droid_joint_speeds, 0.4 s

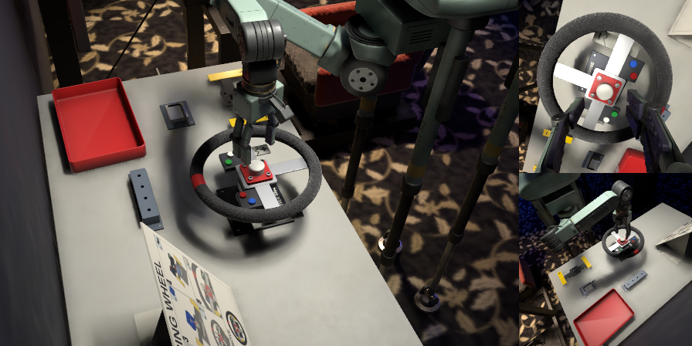R joints 34 113 -66 111 -59 102 -27, 571 188 1040, 0 0 -100, 93 38 0, 64. Torso joints 616. Base. Camera 883 1000 1844, -26 -65 -71, -94 33 4

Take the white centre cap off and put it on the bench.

[0.01, -0.06, -0.07, 0.09, -0.06, -0.07, 0.04, 0.62, 0.000, 0.000, 0.000, 0.000]
